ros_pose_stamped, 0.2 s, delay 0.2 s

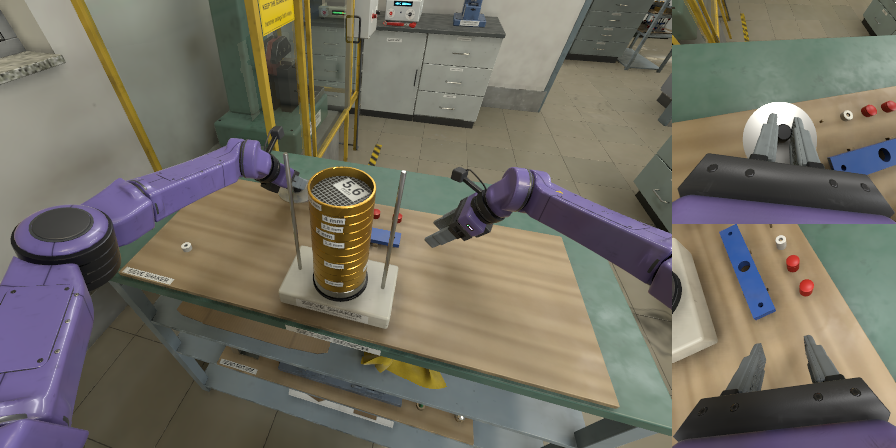R 671 -133 922, 21 53 -82, 93 -36 0, 55. L 778 231 944, 64 -32 -70, -45 -89 0, 21. Base. Camera 132 14 1433, 71 12 -69, 17 -99 0
right_pose: {position: {x: 0.6706, y: -0.1333, z: 0.9216}, orientation: {x: -0.786, y: -0.540, z: -0.248, w: 0.169}}
right_gripper: {position: 0.0549}
left_pose: {position: {x: 0.7784, y: 0.2312, z: 0.9444}, orientation: {x: 0.897, y: -0.216, z: 0.376, w: 0.090}}
left_gripper: {position: 0.0206}
base: {forward: 0.0000, left: 0.0000, turn_left: 0.000}

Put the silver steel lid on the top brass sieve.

right_pose: {position: {x: 0.6704, y: -0.1334, z: 0.9217}, orientation: {x: -0.786, y: -0.540, z: -0.249, w: 0.169}}
left_pose: {position: {x: 0.7545, y: 0.2166, z: 1.0633}, orientation: {x: 0.897, y: -0.216, z: 0.375, w: 0.090}}
left_gripper: {position: 0.0000}
